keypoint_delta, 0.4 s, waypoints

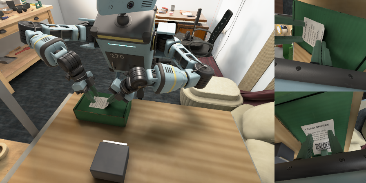R -198 503 518, 37 93 -6, 18 0 98, 36. L -119 503 501, -64 76 12, 75 65 -12, 0. Base. Camera 627, 2 66 75, 100 -3 0

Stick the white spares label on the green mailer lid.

R503519500500500499500500499 L500504500505504498498498499 B500500500
